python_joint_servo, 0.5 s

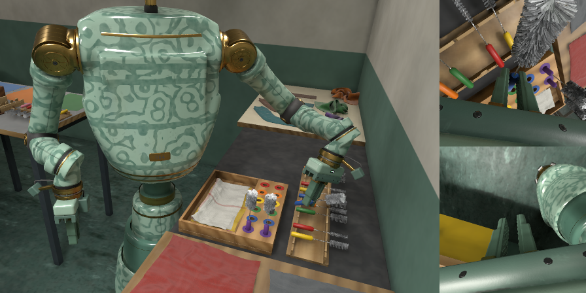R joints -19 20 -13 134 147 123 75, 247 -237 46, 13 -1 -99, -99 9 -13, 15. L joints -12 46 17 112 107 -114 61, 323 394 121, 10 -36 -93, 24 -90 37, 13. Torso joints 405. Base. Camera 987 -77 646, -86 26 -43, 27 96 5
right.servo_j([-0.335, 0.346, -0.220, 2.334, 2.562, 2.140, 1.313])
right.gripper.move(0.015)
left.servo_j([-0.203, 0.809, 0.291, 1.962, 1.873, -1.991, 1.060])
left.gripper.move(0.013)
torso.move(0.405)
base.move(0.000, 0.000, 0.000)

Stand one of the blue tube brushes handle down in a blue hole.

right.servo_j([-0.335, 0.347, -0.220, 2.336, 2.561, 2.142, 1.313])
left.servo_j([-0.312, 0.610, 0.486, 2.081, 1.781, -1.964, 0.659])
left.gripper.move(0.009)
base.move(0.000, 0.000, -0.001)
